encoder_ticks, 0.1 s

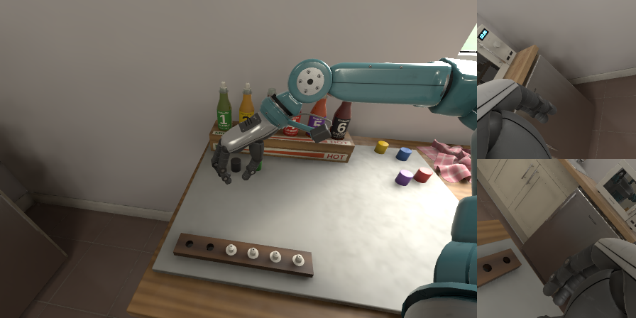R joints -37 105 56 122 118 -48 -27, 459 -235 143, 5 9 -99, 43 89 10, 23, tips 15 28 124, 24 66 125, 7 66 125. L joints 126 84 -58 118 96 -105 34, 402 398 323, 0 0 -100, -100 0 0, 96, tips 15 12 123, 21 -106 124, 4 -106 125. Torso joints 183. Base. Head -36 39. Camera 194 -50 447, 63 -45 -63, -58 -81 0
1624,3244,2687,3433,3391,1497,1735,23,15,28,124,24,66,125,7,66,125,3480,3007,1383,3386,3144,853,2432,96,15,12,123,21,-106,124,4,-106,125,183,0,0,2048,1644,2489

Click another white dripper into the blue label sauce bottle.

1582,3259,2674,3508,3390,1541,1679,23,15,28,124,24,65,125,7,66,125,3480,3008,1383,3386,3144,854,2432,96,15,12,123,21,-106,124,4,-106,125,183,0,0,2048,1644,2489
